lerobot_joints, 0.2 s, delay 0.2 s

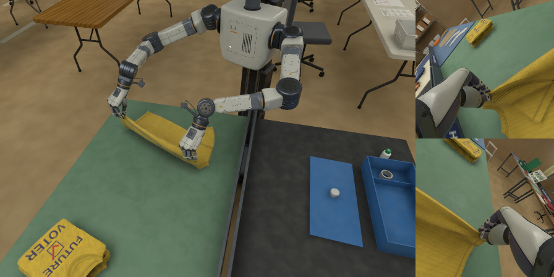R joints 59 46 -57 81 49 -64 33, 685 -312 914, 0 0 -100, 100 -3 0, 0, tips 15 42 125, 22 53 126, 4 52 127, -12 47 122, -28 49 110. L joints 79 27 -89 77 50 -62 59, 696 110 915, 0 0 -100, -100 3 0, 0, tips 17 -39 126, 21 -53 126, 3 -50 126, -12 -47 122, -28 -49 110. Torso joints 704. Camera 1248 616 1769, -56 -42 -71, -59 81 0
{"right_j1.pos": 59.2, "right_j2.pos": 45.6, "right_j3.pos": -57.1, "right_j4.pos": 80.5, "right_j5.pos": 48.6, "right_j6.pos": -63.7, "right_j7.pos": 32.9, "right_grip.pos": 0, "right_thumb_x.pos": 14.8, "right_thumb_y.pos": 41.6, "right_thumb_z.pos": 125.2, "right_index_x.pos": 22.3, "right_index_y.pos": 52.6, "right_index_z.pos": 126.3, "right_middle_x.pos": 3.9, "right_middle_y.pos": 52.2, "right_middle_z.pos": 126.5, "right_ring_x.pos": -12.5, "right_ring_y.pos": 46.6, "right_ring_z.pos": 122.0, "right_little_x.pos": -27.5, "right_little_y.pos": 48.9, "right_little_z.pos": 109.6, "left_j1.pos": 78.9, "left_j2.pos": 26.9, "left_j3.pos": -88.7, "left_j4.pos": 77.4, "left_j5.pos": 49.8, "left_j6.pos": -62.0, "left_j7.pos": 58.8, "left_grip.pos": 0, "left_thumb_x.pos": 16.9, "left_thumb_y.pos": -38.6, "left_thumb_z.pos": 125.5, "left_index_x.pos": 21.4, "left_index_y.pos": -53.0, "left_index_z.pos": 126.5, "left_middle_x.pos": 2.7, "left_middle_y.pos": -49.9, "left_middle_z.pos": 126.2, "left_ring_x.pos": -12.4, "left_ring_y.pos": -47.2, "left_ring_z.pos": 121.9, "left_little_x.pos": -27.6, "left_little_y.pos": -49.4, "left_little_z.pos": 109.6, "t1.pos": 703.6}

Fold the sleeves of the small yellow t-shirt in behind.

{"right_j1.pos": 60.5, "right_j2.pos": 39.9, "right_j3.pos": -57.6, "right_j4.pos": 69.2, "right_j5.pos": 48.5, "right_j6.pos": -59.7, "right_j7.pos": 27.9, "right_grip.pos": 0, "right_thumb_x.pos": 21.1, "right_thumb_y.pos": 86.0, "right_thumb_z.pos": 98.8, "right_index_x.pos": 18.2, "right_index_y.pos": 27.3, "right_index_z.pos": 113.2, "right_middle_x.pos": 4.9, "right_middle_y.pos": 37.9, "right_middle_z.pos": 118.4, "right_ring_x.pos": -12.5, "right_ring_y.pos": 47.4, "right_ring_z.pos": 122.0, "right_little_x.pos": -27.5, "right_little_y.pos": 49.2, "right_little_z.pos": 109.6, "left_j1.pos": 77.2, "left_j2.pos": 22.4, "left_j3.pos": -88.3, "left_j4.pos": 67.0, "left_j5.pos": 50.7, "left_j6.pos": -57.6, "left_j7.pos": 54.1, "left_grip.pos": 0, "left_thumb_x.pos": 21.6, "left_thumb_y.pos": -84.6, "left_thumb_z.pos": 97.8, "left_index_x.pos": 17.7, "left_index_y.pos": -25.2, "left_index_z.pos": 111.9, "left_middle_x.pos": 5.7, "left_middle_y.pos": -36.2, "left_middle_z.pos": 118.1, "left_ring_x.pos": -12.4, "left_ring_y.pos": -47.4, "left_ring_z.pos": 121.9, "left_little_x.pos": -27.5, "left_little_y.pos": -49.4, "left_little_z.pos": 109.6, "t1.pos": 703.6}
